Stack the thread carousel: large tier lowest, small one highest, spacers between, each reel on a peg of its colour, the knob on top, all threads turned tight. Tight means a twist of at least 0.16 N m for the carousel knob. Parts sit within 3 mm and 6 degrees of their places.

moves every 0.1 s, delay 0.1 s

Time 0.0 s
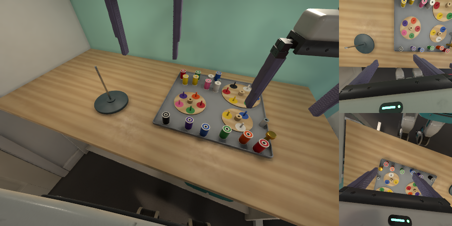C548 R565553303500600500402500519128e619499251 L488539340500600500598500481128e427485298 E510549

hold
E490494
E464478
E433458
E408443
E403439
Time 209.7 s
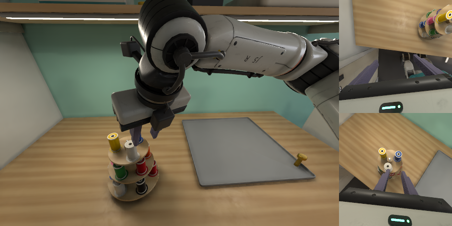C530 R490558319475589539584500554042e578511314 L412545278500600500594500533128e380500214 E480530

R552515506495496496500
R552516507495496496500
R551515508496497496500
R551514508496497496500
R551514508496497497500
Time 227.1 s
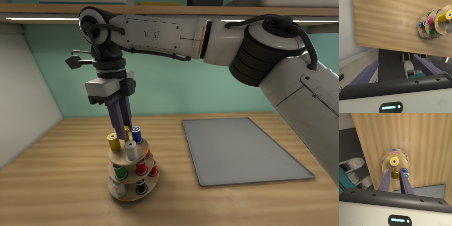C530 R468561329500600500542500591029e540503310 L412545278500600500594500533128e380500214 E480530

R501500500500552500500
R500500500500552500500
R500500500500551500500
R500500500500551500500
R501500500500551500500
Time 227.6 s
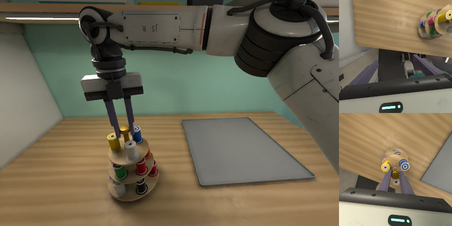C530 R468561329500600500599500514029e539497306 L412545278500600500594500533128e380500214 E480530

R501500500500551500500
R500500500500552500500e497489491
R500500500500552500500
R500500500500551500500
R500500500500549500500
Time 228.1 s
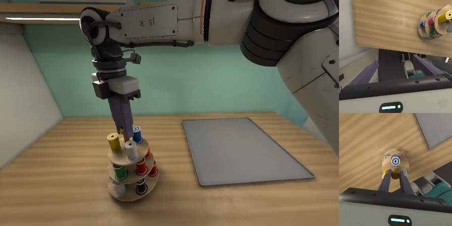C530 R468561329500600500566500425029e538492302 L412545278500600500594500533128e380500214 E480530

R500500500501541500500
R500500500500529499510
R500500500500515500500
R500499500501505500500
hold
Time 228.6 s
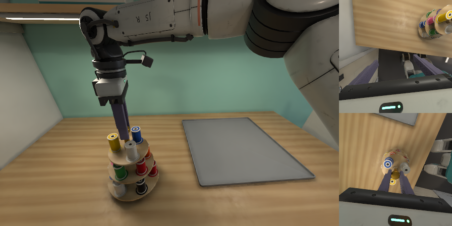C530 R468561329500600500516500401029e537490299 L412545278500600500594500533128e380500214 E480530

hold
hold
hold
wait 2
R500500500500489500500
R500500500500477500500
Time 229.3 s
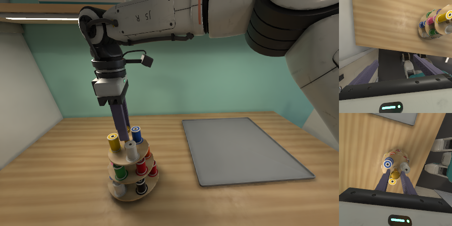C530 R468561329500600500518500402039e537490300 L412545278500600500594500533128e380500214 E480530

R501501500500465500500
R500501500500454500500
R500500500499450500500
R500500500500450500500e502507506
R500500500500450500500
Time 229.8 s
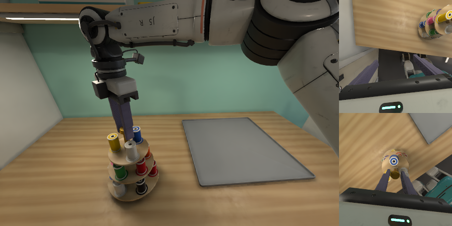C530 R468561329500600500583500444039e539495304 L412545278500600500594500533128e380500214 E480530

R500500500500450500500
R500500501500450500500
R500500500500450500500
R500500500500450500500
R500501500500449500500
